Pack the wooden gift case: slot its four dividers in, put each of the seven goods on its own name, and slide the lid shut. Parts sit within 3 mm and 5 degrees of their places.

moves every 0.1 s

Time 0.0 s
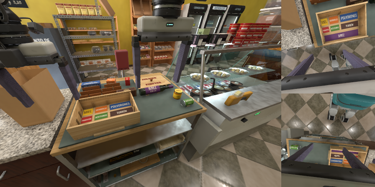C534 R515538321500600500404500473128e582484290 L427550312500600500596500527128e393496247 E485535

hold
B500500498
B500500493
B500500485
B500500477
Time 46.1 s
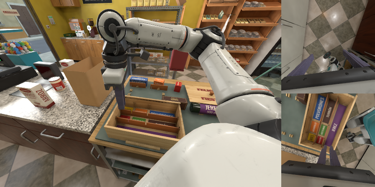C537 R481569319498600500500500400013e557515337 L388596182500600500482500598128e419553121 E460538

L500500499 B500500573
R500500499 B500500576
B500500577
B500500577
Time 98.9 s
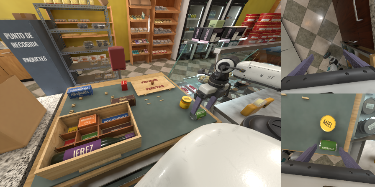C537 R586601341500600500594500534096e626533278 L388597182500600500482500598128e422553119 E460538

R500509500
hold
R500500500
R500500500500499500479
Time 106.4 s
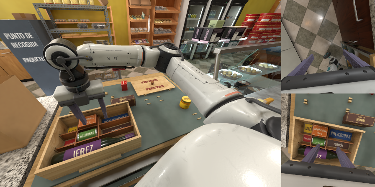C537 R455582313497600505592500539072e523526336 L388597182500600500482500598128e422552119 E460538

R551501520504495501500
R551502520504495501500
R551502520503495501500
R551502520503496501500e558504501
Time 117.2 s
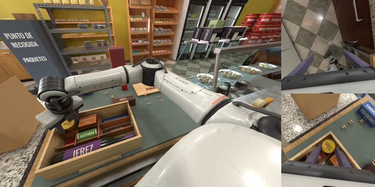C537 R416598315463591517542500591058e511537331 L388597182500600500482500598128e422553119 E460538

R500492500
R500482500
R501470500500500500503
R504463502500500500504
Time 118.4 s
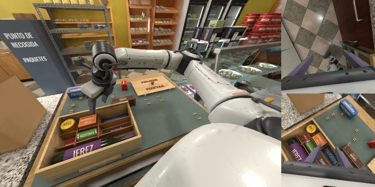C537 R452580331462591517542500591062e545531341 L388597182500600500482500598128e422553119 E460538

R547500521
R545500520
R536500516
R525501512
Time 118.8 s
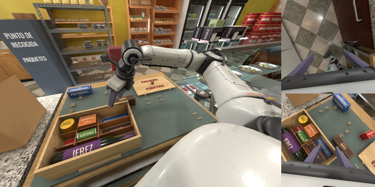C537 R468580338462591517542500591062e566532340 L388596182500600500482500598128e421553119 E460538

R512500506
hold
R500500500
hold
B500500501
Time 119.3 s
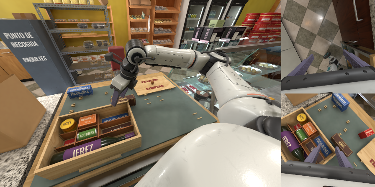C537 R471580340463591517542500591062e569532339 L388596182500600500482500598128e421553119 E460538

B500500506
B500500517
B500500530
R499500499 L500500499 B500500542
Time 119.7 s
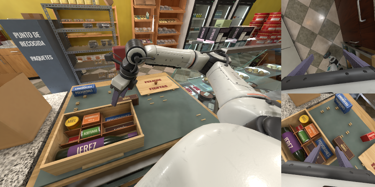C537 R471580340463591517542500591062e569532339 L388596182500600500482500598128e421553119 E460538

B500500552
R499500500 L500500499 B500500560
B500500567
L500500499 B500500572
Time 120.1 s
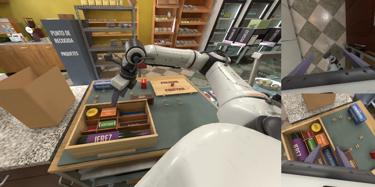C537 R471580340463591517542500591062e569532339 L388596182500600500482500598128e422553119 E460538

B500500575
B500500576
B500500574
B500500571
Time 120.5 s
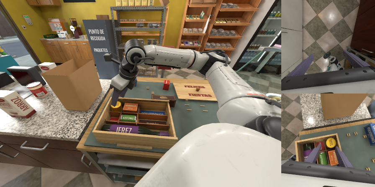C537 R471580340463591517542500591062e569532339 L388596181500600500482500598128e422553119 E460538

B500500565
B500500558
B500500549
B500500539
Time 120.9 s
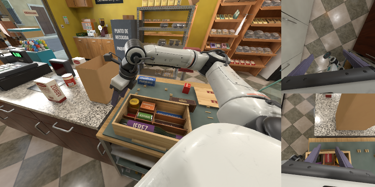C537 R471580340463591517542500591062e569532339 L388596181500600500482500598128e422553119 E460538

L500500501 B500500527
R501500500 B500500515
L500500502
R501500501 L500500501
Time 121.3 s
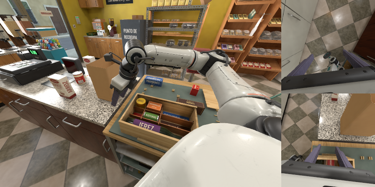C537 R471580340463591517542500591062e569532339 L388596182500600500482500598128e422553119 E460538

hold
hold
hold
R513501505500496499500
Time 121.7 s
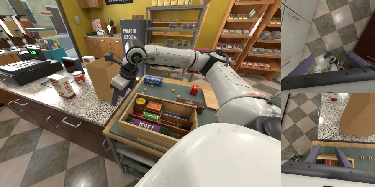C537 R472580340463591517541500591062e569532339 L388596182500600500482500598128e422553119 E460538

R527501511499492498500
R540501515498488497500
R547502518499485496500
R550503520499484495500
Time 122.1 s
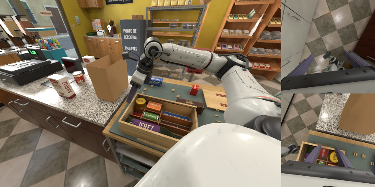C537 R487580346465593510526500597062e584534334 L388596182500600500482500598128e421553119 E460538

R551503520499484495500
R551502520499484495500
R551502520500484495500
R550502521500484495500
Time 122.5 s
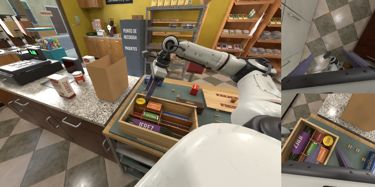C537 R512582356470596500499500600062e597536326 L388596182500600500482500598128e421553119 E460538

R551502521501484495500
R551503521501484495500
R551503521501484494500
R551502521502484494500
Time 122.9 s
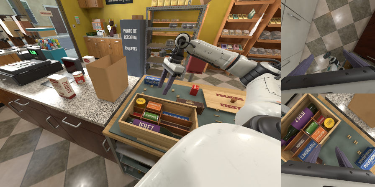C537 R535583366478597494475500597062e602536321 L388596182500600500482500598128e421553119 E460538

R551502521502484495500
R551502521502484495500
R551502522502484495500
R551502522502484495500
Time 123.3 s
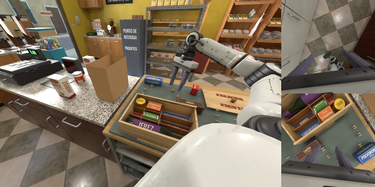C537 R554583374485599492456500590062e605536319 L388596182500600500482500598128e421553119 E460538

R551502522503484495500
R551502523504484495500
R551502523504484496500
R551502523504484496500
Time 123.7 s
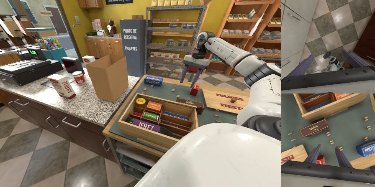C537 R580584385493600494433499574062e605536319 L388596182500600500482500598128e421553119 E460538

R551502524504484495500
R550502524504484495500
R548502523504485496500
R539501519504488497500e490495508
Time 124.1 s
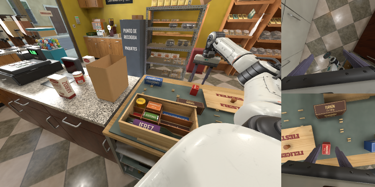C537 R601585394498600497418500558062e601536322 L388596182500600500482500598128e421553119 E460538

R527500515503491498500e492494506 Le500497499
R514500509502495498500
hold
hold
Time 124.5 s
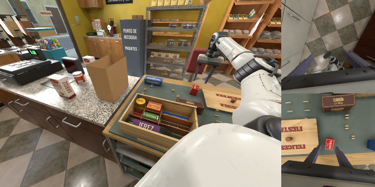C537 R606585397499600499415500552062e598534324 L388596182500600500482500598128e422552119 E460538

hold
hold
hold
hold
R497511502501499500500
